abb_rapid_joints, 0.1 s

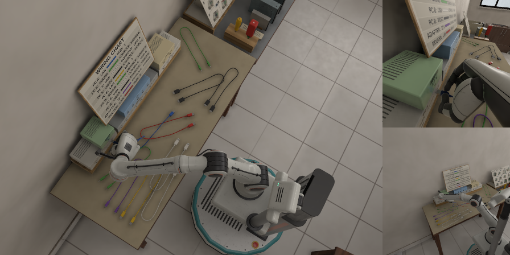R joints -33 34 75 -74 92 118, 735 210 71, 47 0 -88, 1 -100 0, 1, tips 25 49 155, 27 78 156, 9 64 89, -14 61 79, -31 59 72. Torso joints 375. Base. Camera 208 563 1973, 13 -31 -94, -85 -52 6
MoveAbsJ [-32.6,33.9,74.9,-74.3,91.6,118.0], vmax, fine, tool0;
g_MoveTo 0.6;
Set_thumb [24.6,49.5,154.9];
Set_index [26.7,78.3,156.3];
Set_middle [9.5,64.4,89.3];
Set_ring [-14.3,61.1,79.2];
Set_little [-31.4,59.3,71.8];
Set_torso [374.7];
Set_base [0.0,0.0,0.0];

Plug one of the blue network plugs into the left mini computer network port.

MoveAbsJ [-32.6,34.0,74.4,-74.4,91.8,117.7], vmax, fine, tool0;
g_MoveTo 0.0;
Set_thumb [27.6,63.8,147.8];
Set_index [28.9,65.4,149.2];
Set_middle [9.5,64.4,89.4];
Set_ring [-14.5,61.4,78.9];
Set_little [-30.9,59.3,71.8];
Set_base [-0.1,-0.1,0.0];
